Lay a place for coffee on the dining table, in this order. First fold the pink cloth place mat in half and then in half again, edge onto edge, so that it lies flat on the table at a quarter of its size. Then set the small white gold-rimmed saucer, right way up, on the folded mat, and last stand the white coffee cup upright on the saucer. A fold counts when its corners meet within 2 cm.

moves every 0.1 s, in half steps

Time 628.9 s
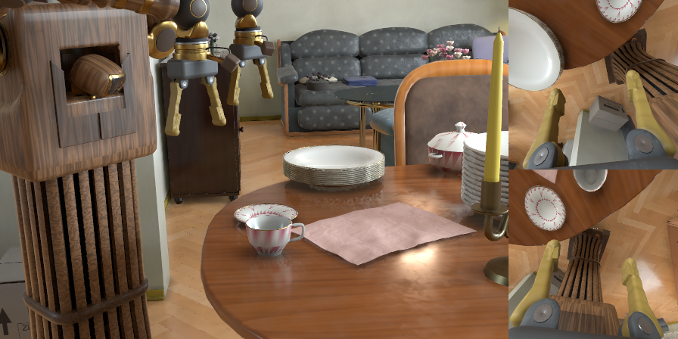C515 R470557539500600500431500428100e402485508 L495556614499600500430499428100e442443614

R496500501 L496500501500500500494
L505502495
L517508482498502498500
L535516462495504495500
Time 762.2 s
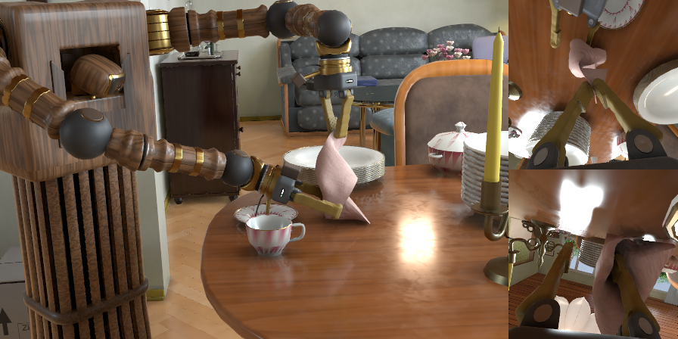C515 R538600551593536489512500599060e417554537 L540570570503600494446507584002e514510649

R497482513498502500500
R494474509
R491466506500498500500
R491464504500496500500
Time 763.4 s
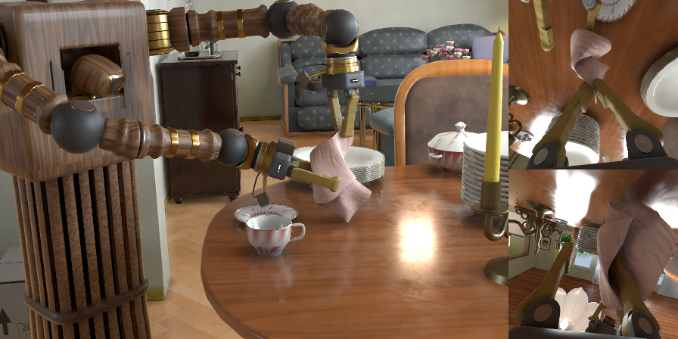C515 R537587553595531494507500600060e416549528 L543569570503600494457507590002e514510647

R489460504500492488500 L511496502500518500500
R491462504500492488500 L511496502500516500500
R493472504 L507498503500512500500
hold
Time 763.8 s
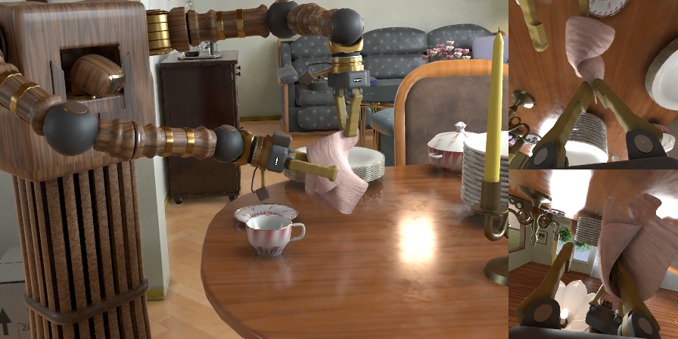C515 R536581553597525498502500600060e414550525 L546569569502600494464507593002e514510646

hold
L496498503
hold
hold
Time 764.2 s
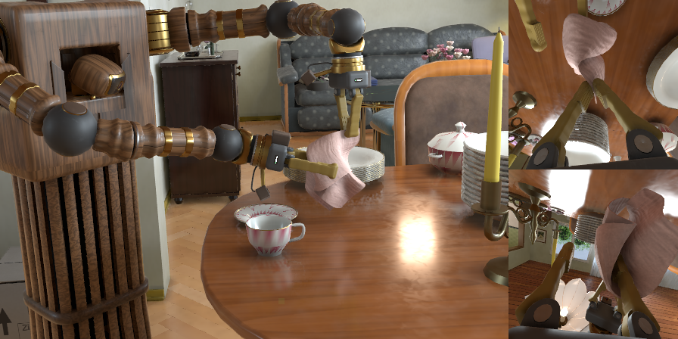C515 R535581554597525498502500600060e413550524 L546569569502600494466507594002e514510646

hold
hold
hold
hold
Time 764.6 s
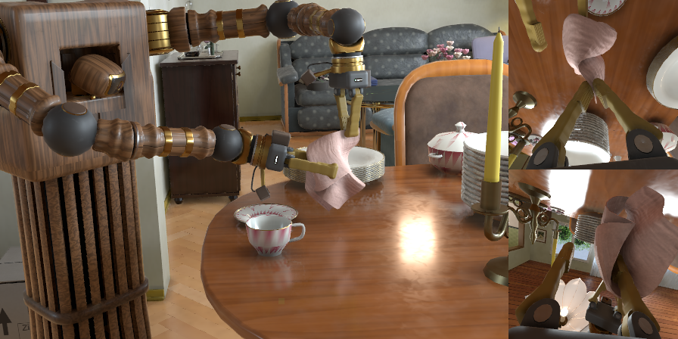C515 R535581554597525498502500600060e413550524 L546569569502600494466507594002e514510646

R496496503
hold
hold
hold
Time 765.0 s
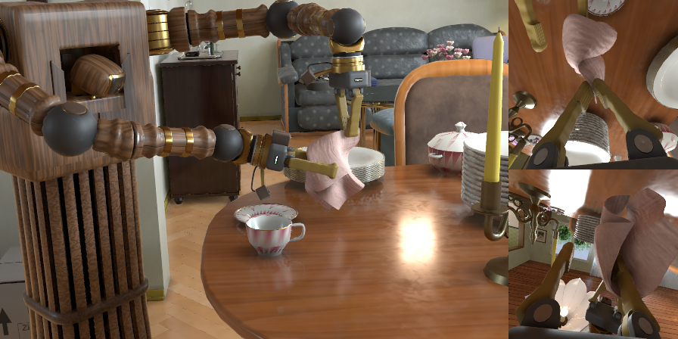C515 R535581554597525498502500600060e413550525 L546569569502600494466507594002e514510646

hold
hold
hold
hold
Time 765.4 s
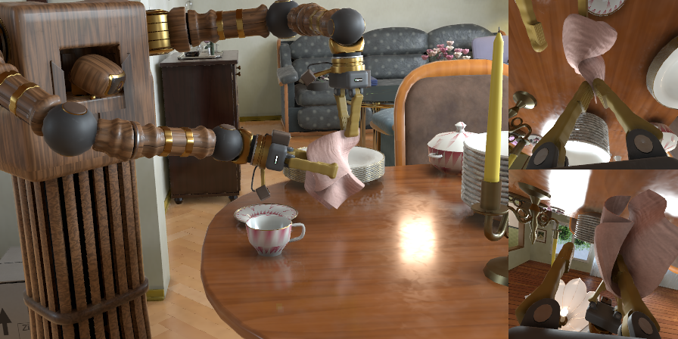C515 R536581554597525498502500600060e414550525 L546569569502600494466507594002e514510646

hold
hold
hold
hold
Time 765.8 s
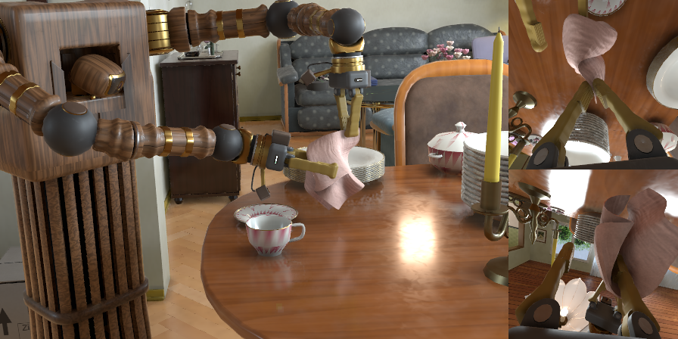C515 R536581554597525498502500600060e414550525 L546569569502600494466507594002e514510646

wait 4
R492496502 L496496503
R480498502 L496482503e499510464
R464496501 L496464503
R449498500 L496448503
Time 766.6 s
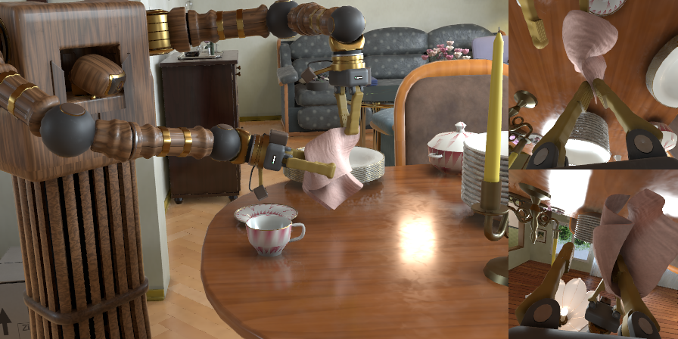C515 R534581554597525498502500600060e412550523 L546567569502600494466507594002e514510646

R439496500 L495438503500498500500
R433496499 L490434502500494500500
R431494500500498500500 L486432503500486502500
R432492497500496498500 L476432503502474502500
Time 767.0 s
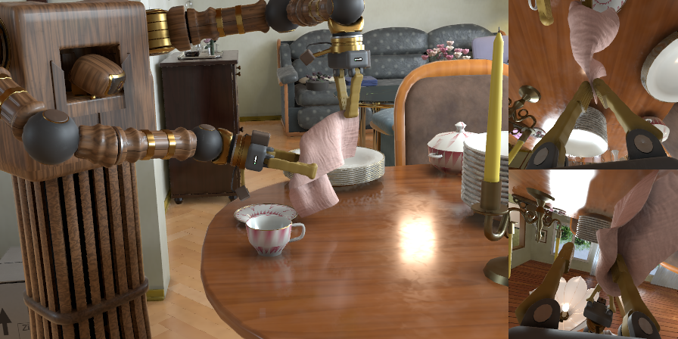C515 R526580553597525498502500600060e406551516 L546559569502600494464507593002e513506646

R432486495499492496500 L469434500503464504500
R431478490501486494500 L463440499505456503500e494482458
R427468482500478492500 L459446500505452503500e495486456
R426460476502472489500 L457450501505450503500
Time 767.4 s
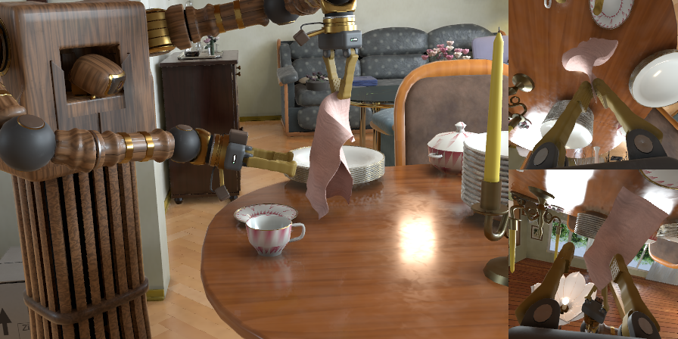C515 R514578552597522504496500600060e398552508 L541548569502600496445504583002e513501645

R425454474502468489500 L457454501505448503500
R425452472502466487500 L459454500503448504500
R425452472502466487500 L461456500503448504500
R425452472502466487500 L461462500503448504500
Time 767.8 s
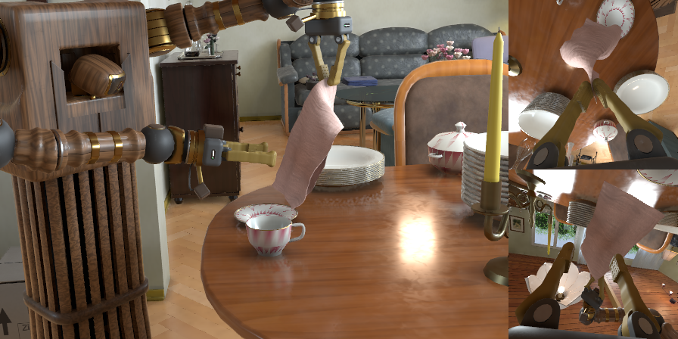C515 R503571547596516521479499598060e385549497 L535541569501600498424502565002e512498645

R427450472503466487500 L463466499503448504500e494490460
R433446473503466487500 L467474500503448504500e496494460
R438446474504466489500 L471478500502448502500e496498462
R444444475504466489500 L473482499500446502500
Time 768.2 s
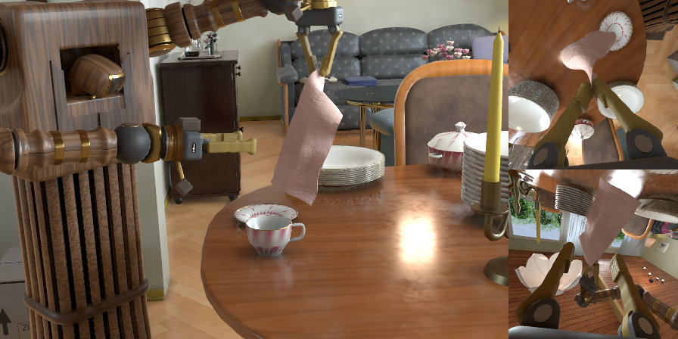C515 R492563543592510538462499592060e372547491 L530537568500600500409500542002e511495644

R446444476502468491500 L475486499500446500500
R452448477502470491500 L477488498500448500500
R462454481503476493500 L480492500500448500500
R473470489503484495500 L480492500500448500500
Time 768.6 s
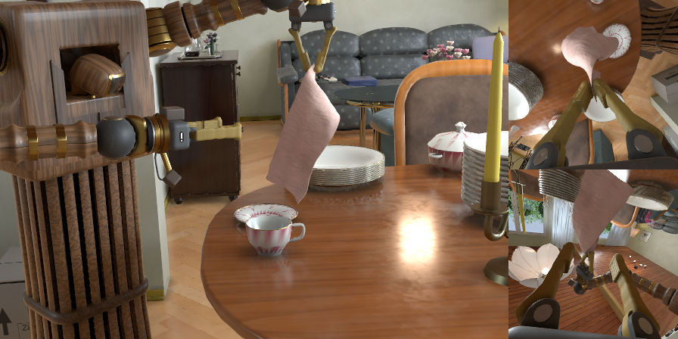C515 R485556538585505552447500585060e364544488 L527535567500600500401500515002e511493643

L480492500500448500500e498502468
L480492500500448500500
R496496503500498498500 L480492500500448500500
L480494500500448500500
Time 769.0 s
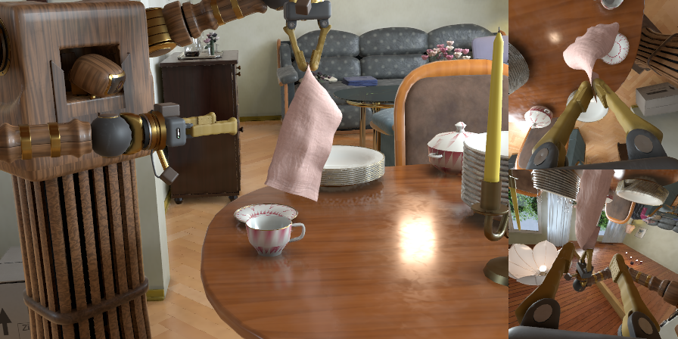C515 R483554538583504556444500583060e363544487 L525534567500600500401500487002e510492643

R498498502 L477492498500448500500
L477492498500448500500
L479492498498448500500e498502468
L482494500498452500500
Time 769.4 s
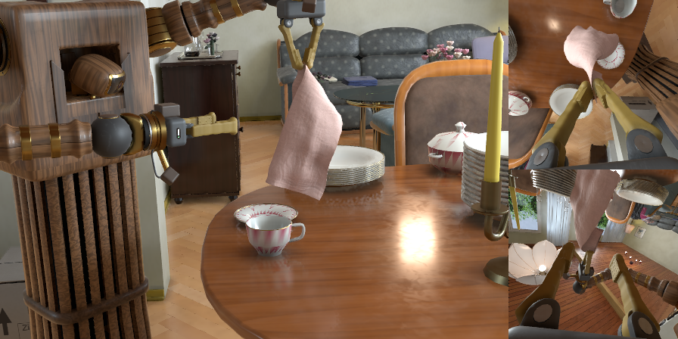C515 R483554538583503556444500583060e363545488 L522533566500600500408500460002e510491643

L484494501498460500500
L488494502500474500500
hold
hold
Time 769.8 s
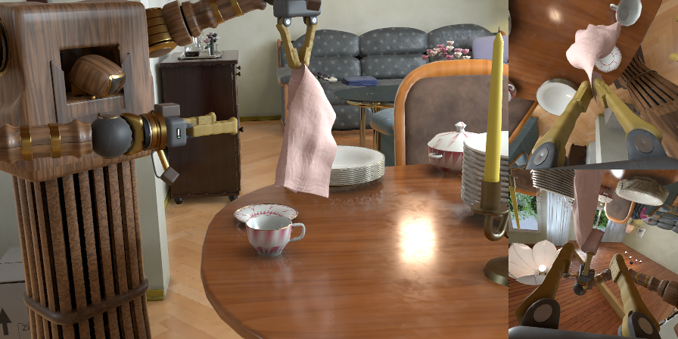C515 R483554538583503556444500583060e363545488 L520533566500600500417500445002e510490643

hold
hold
hold
hold
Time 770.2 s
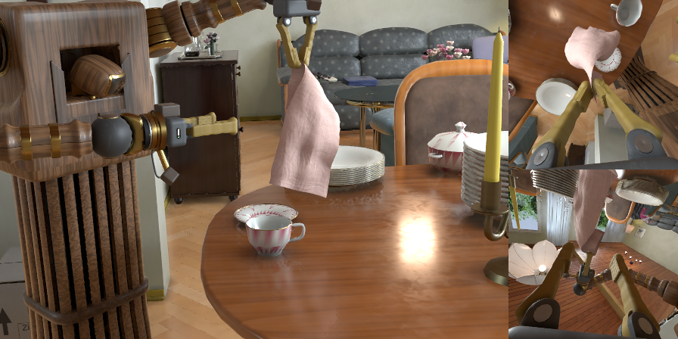C515 R483554538583504556444500583060e363545488 L520533566500600500417500444002e510490643

hold
hold
hold
hold
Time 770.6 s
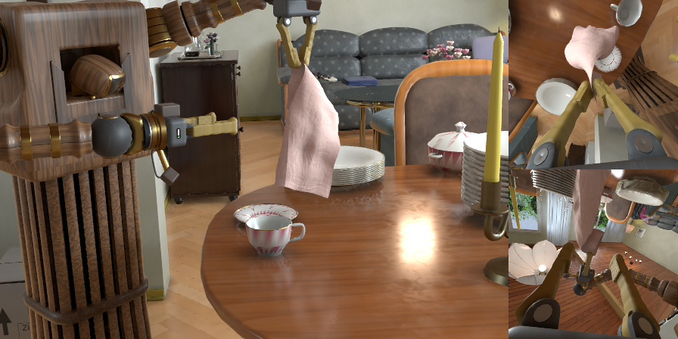C515 R483554538583504556444500583060e363545488 L520533566500600500417500444002e510490643

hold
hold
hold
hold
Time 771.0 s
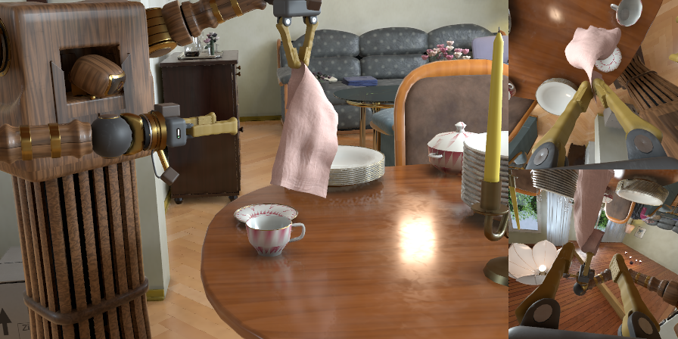C515 R483554538583504556444500583060e363545488 L520533566500600500417500444002e510490643

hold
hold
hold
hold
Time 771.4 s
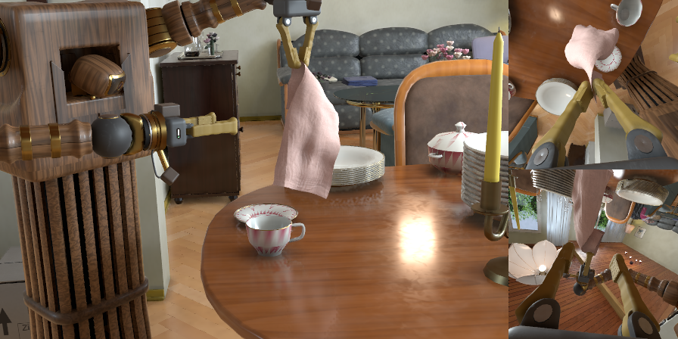C515 R483554538583504556444500583060e363545488 L520533566500600500417500444002e510490643

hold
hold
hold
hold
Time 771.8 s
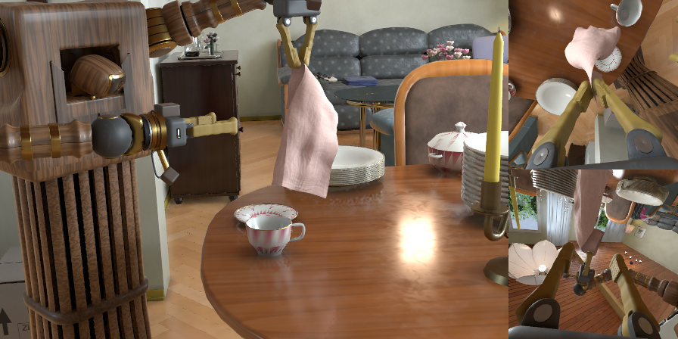C515 R483554538583504556444500583060e363545488 L520533566500600500417500444002e510490643

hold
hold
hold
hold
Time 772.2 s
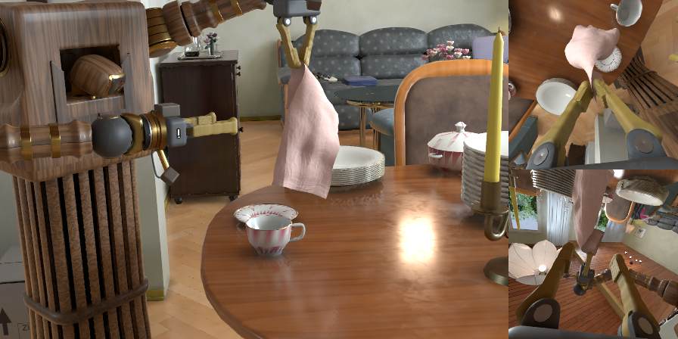C515 R483554538583504556444500583060e363545488 L520533566500600500417500444002e510490643

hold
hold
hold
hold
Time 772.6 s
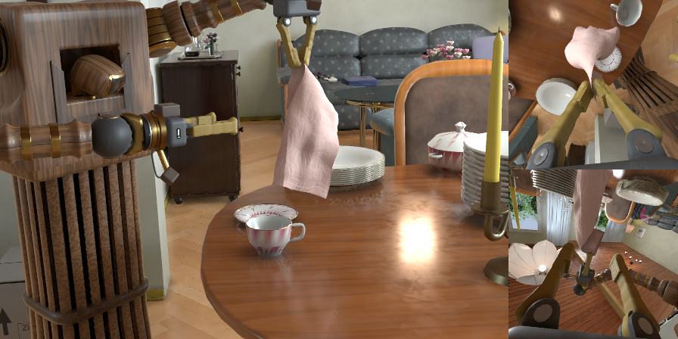C515 R483554538583504556444500583060e363545488 L520533566500600500417500444002e510490643

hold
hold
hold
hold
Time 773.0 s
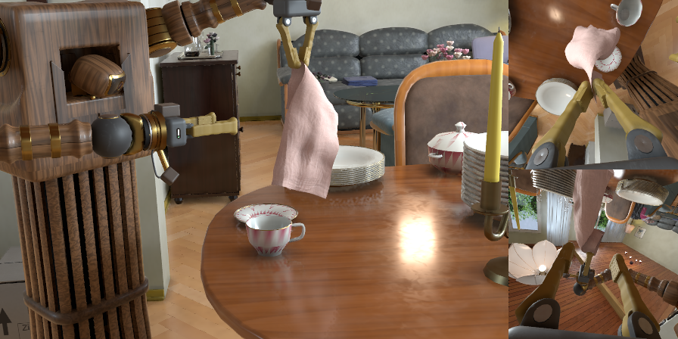C515 R483554538583504556444500583060e363545488 L520533566500600500417500444002e510490643

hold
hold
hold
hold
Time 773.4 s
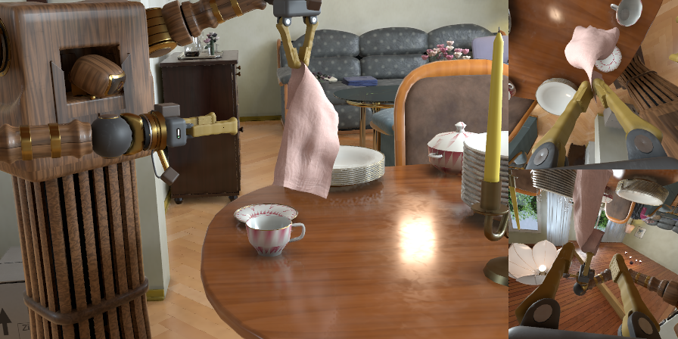C515 R483554538583504556444500583060e363545488 L520533566500600500417500444002e510490643

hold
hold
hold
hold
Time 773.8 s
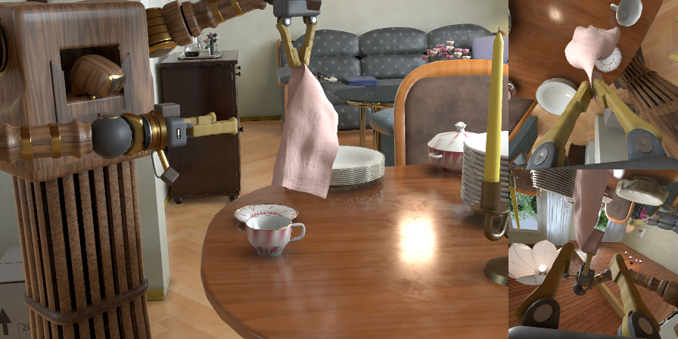C515 R483554538583504556444500583060e363545488 L520533566500600500417500444002e510490643

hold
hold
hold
R504496518500508500500 L496498501500494500500
R509494535500516500500 L496498499500488500500
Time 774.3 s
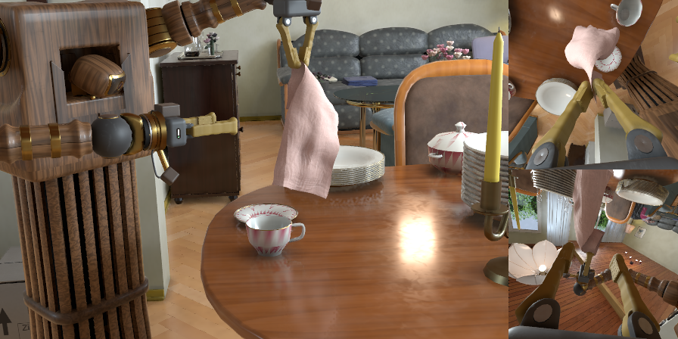C515 R483554538583504556444500583060e363545488 L520533566500600500417500444002e510490643

R515490554502526498500 L496498499500484500500
R519488563502532498500 L496498499500484500500
R521488571501536496500 L496500499498484500500
R521488571502538498500 L496500499498484500500
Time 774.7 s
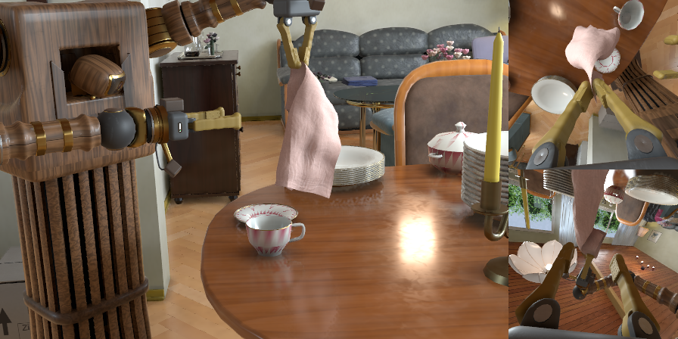C515 R486553546591502542458500591060e368546489 L520533566500600500422500437002e509490643

R525490572502538498500 L496498499500482500500
R528488568500538498500 L496498501500482500500
R530490559500536498500 L496498499500482500500
R531492551500534498500 L496498499500482500500
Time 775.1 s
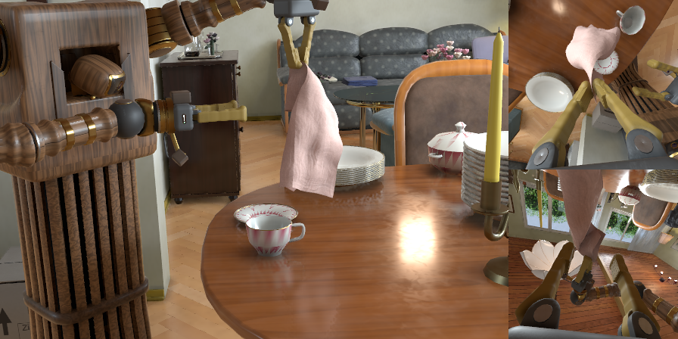C515 R491551556597501524476500597060e380550495 L520533565500600500428500430002e509489642

R533492544500530498500 L496498499500484500500
R536494538500528500500 L496498499500484500500
R539492533500526500500 L496498499500484500500e501512465
R541494530500526500500 L496498499500484500500
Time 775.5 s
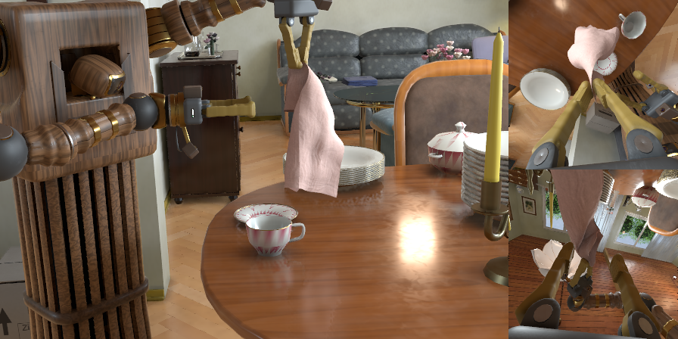C515 R497550562600500508492500600060e391554503 L520533564500600500435500424002e509489642

R540494527500524500500
R535494523500522500500 L496500501
R524496516
hold
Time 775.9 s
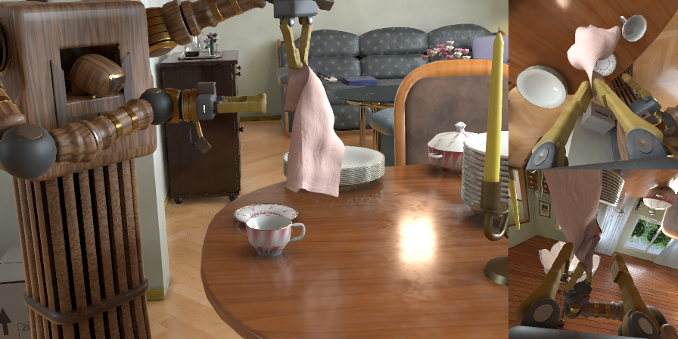C515 R503550566600501496504500600060e399556512 L520533564500600500438500421002e509489641

R503498505500504500500
hold
hold
hold
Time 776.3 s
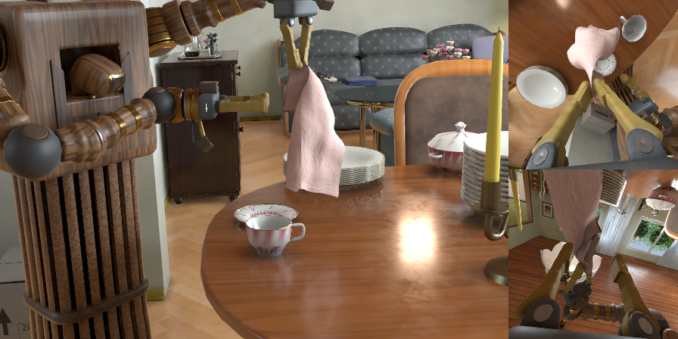C515 R504550566600501495505500600060e400556513 L520533564500600500438500421002e509489641

hold
hold
hold
hold
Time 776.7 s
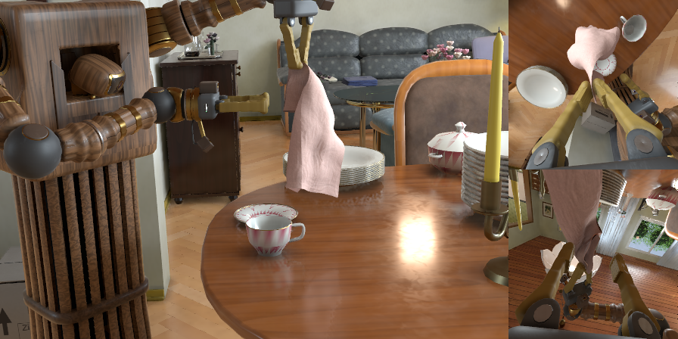C515 R504550566600501495505500600060e400556513 L520533564500600500438500421002e509489641

hold
hold
R511498502
R525500501
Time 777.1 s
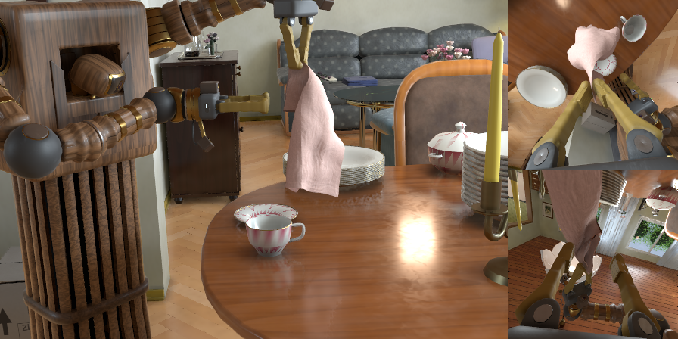C515 R504550566600501495505500600060e400556513 L520533564500600500438500421002e509489641

R539500502
R547500501
R551500500
R551500500
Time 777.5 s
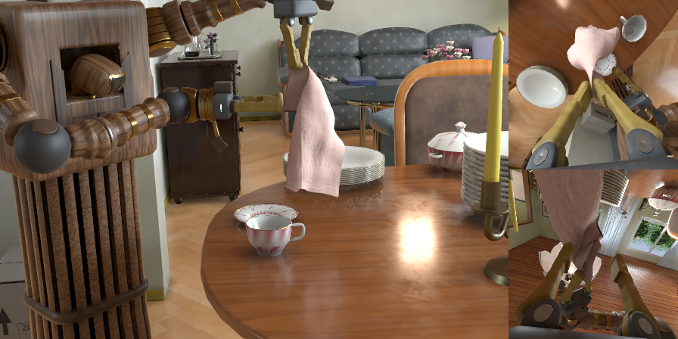C515 R512550566600500495505500600060e404555516 L520533564500600500438500421002e509489641

R547500501
R541500502
R527500501
R515498501
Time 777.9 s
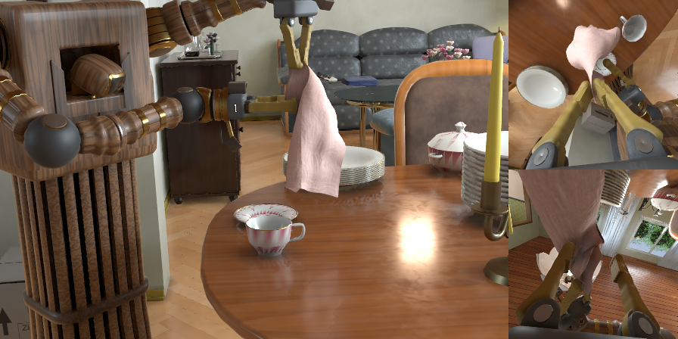C515 R518550566600501495505500600060e407553519 L520533564500600500438500421002e509489641

hold
hold
hold
R496498503500500500460
R496498503500500500460
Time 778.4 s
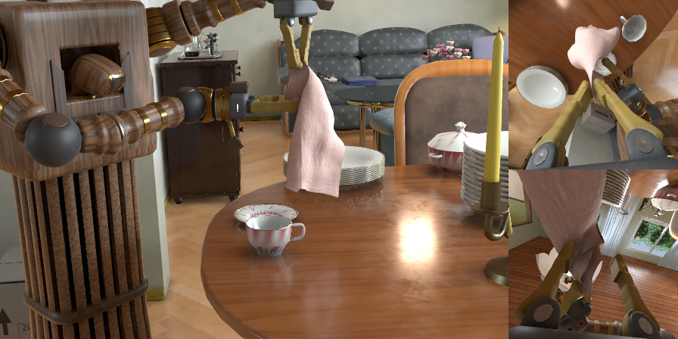C515 R519550566600501495505500600060e408553519 L520533564500600500438500421002e509489641

R496498503500500500460
R498498502500500500460
R498498502500500498475
hold
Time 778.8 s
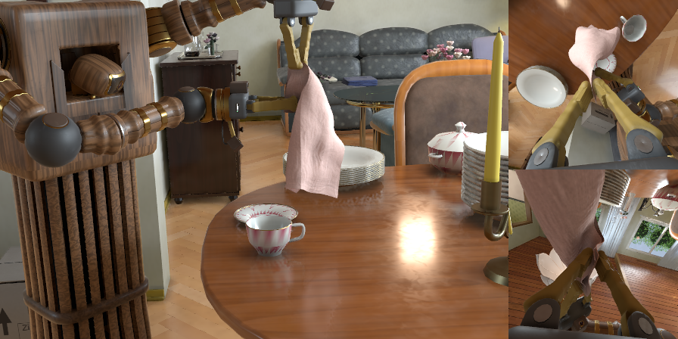C515 R519550566600501495505500600002e408553519 L520533564500600500438500421002e509489641

hold
hold
hold
hold
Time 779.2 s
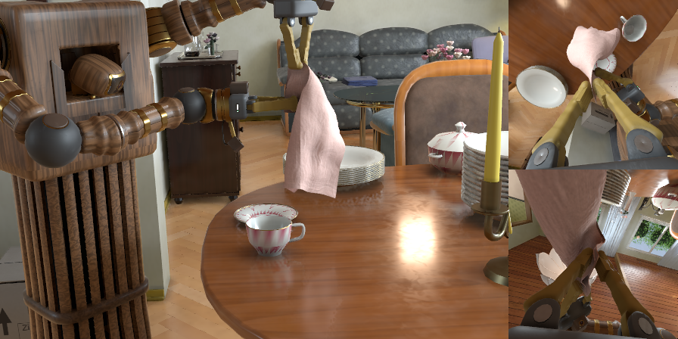C515 R519550566600500495505500600002e408553519 L520533564500600500438500421002e509489641

hold
hold
hold
hold
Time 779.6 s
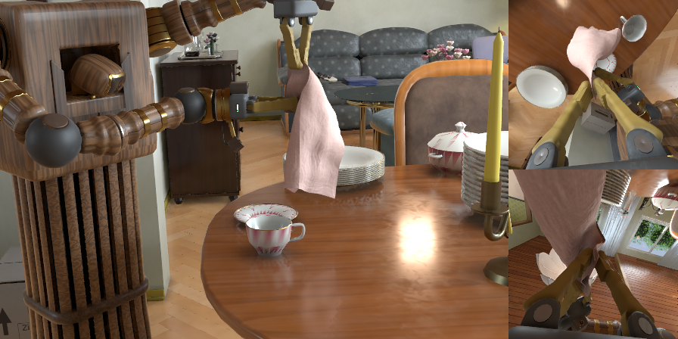C515 R519550566600500495505500600002e408553519 L520533564500600500438500421002e509489641

hold
hold
hold
hold
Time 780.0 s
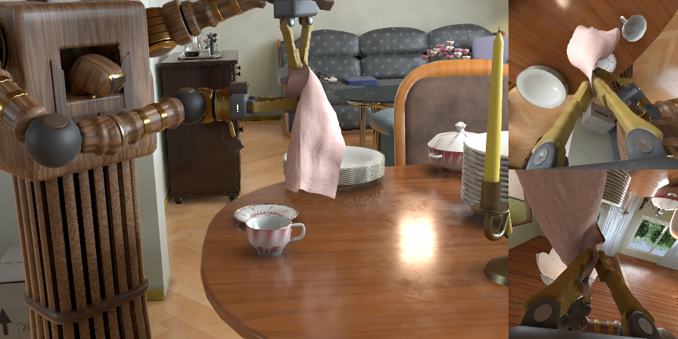C515 R519550566600500495505500600002e407553519 L520533564500600500438500421002e509489641

hold
hold
hold
hold
hold
